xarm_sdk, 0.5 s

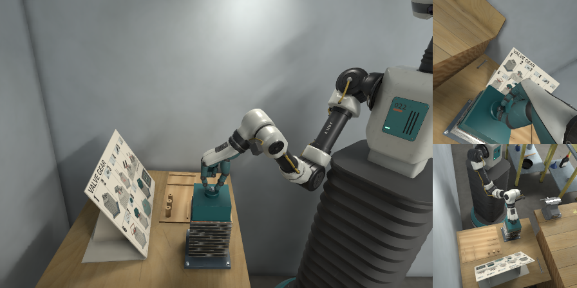R 508 -294 247, 4 0 -100, 81 -58 4, 4, tips 16 33 125, 17 61 125, 7 44 69, -10 42 62, -22 41 56. Base. Camera 942 199 698, -60 -68 -43, -77 63 8
arm.set_servo_cartesian([508.1, -293.7, 247.2, 178.0, -1.3, 54.3])
arm.set_gripper_position(40)
arm.move_thumb(16.0, 33.2, 125.0)
arm.move_index(16.9, 61.4, 125.4)
arm.move_middle(6.6, 44.1, 68.8)
arm.move_ring(-9.8, 42.0, 62.0)
arm.move_little(-21.9, 40.6, 55.5)
base.move(0.0, 0.0, 0.0)

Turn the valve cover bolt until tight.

arm.set_servo_cartesian([508.1, -293.8, 247.1, 177.9, -1.3, 54.3])
arm.set_gripper_position(0)
arm.move_thumb(11.9, 47.0, 123.0)
arm.move_index(22.3, 47.7, 122.3)
arm.move_middle(6.6, 43.9, 68.2)
arm.move_ring(-9.8, 42.0, 62.1)
arm.move_little(-21.5, 40.6, 54.7)
